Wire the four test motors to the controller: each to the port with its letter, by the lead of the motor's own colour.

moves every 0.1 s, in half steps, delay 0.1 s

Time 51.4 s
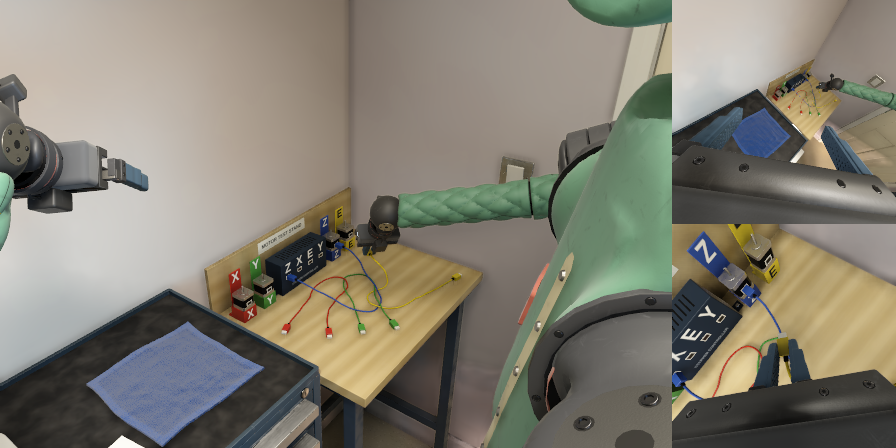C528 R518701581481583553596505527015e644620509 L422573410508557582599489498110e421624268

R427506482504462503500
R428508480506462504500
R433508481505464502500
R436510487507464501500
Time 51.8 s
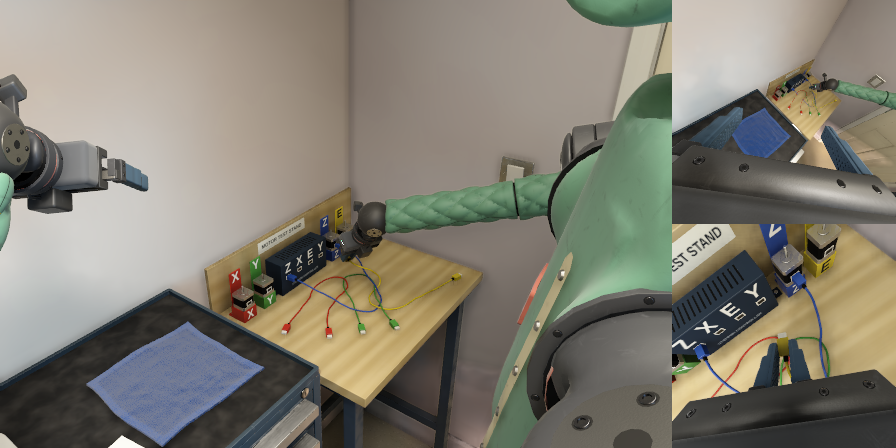C528 R502704578466581548585504552015e637621512 L422574410508557582599489498110e421623268

R439512494508464503500
R448516503509466505500
R456518510508470503500
R467516514506476504500
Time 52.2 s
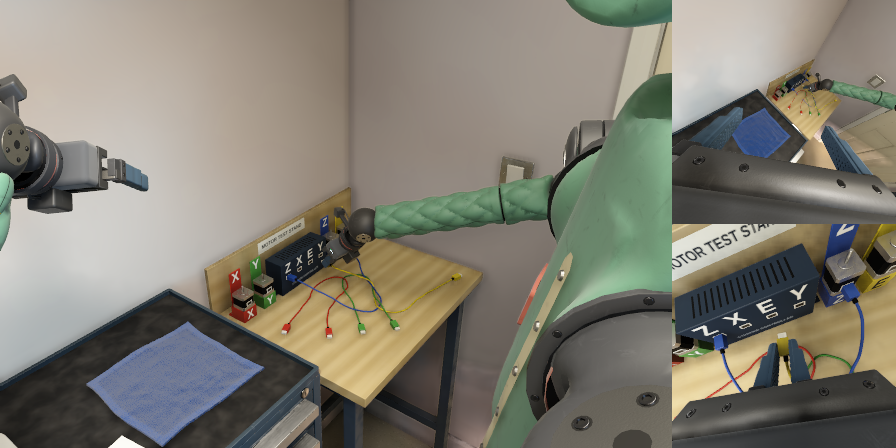C528 R488708579452577542567501574015e628624514 L422573410508557582599489498110e421623268

R476510514505482502500
R487504511503490501500
R494496505503496501500
R499496498
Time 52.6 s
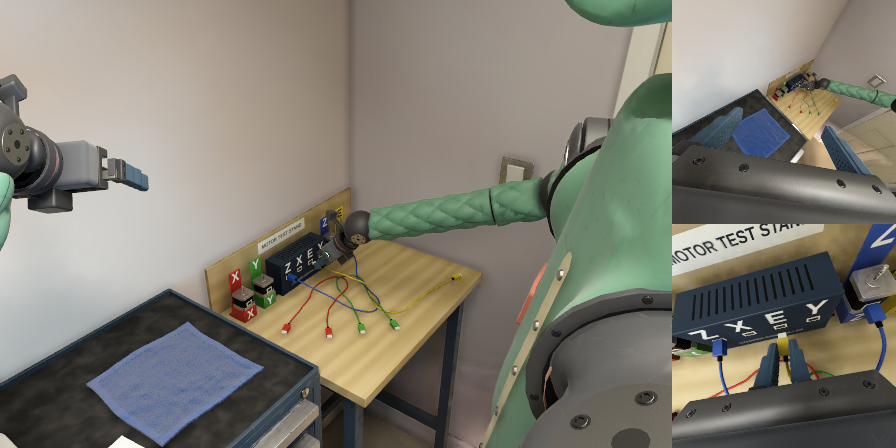C528 R485710581448576539560500580015e625625515 L422574410508557582599489498110e421623268

R501496497
hold
hold
R500496500497500499500
R496496502496500497500
